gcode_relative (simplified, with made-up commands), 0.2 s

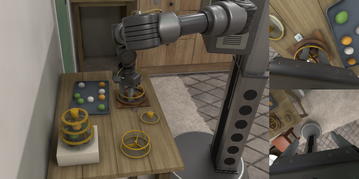R 352 -160 333, 0 0 -100, 0 -100 0, 110. L 451 263 29, 0 0 -100, 86 -51 0, 30. Base. Camera 349 1200 687, 6 -83 -55, -100 -9 2

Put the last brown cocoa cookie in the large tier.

T2 G91 G1 X-0.5 Y-0.1 Z10.6
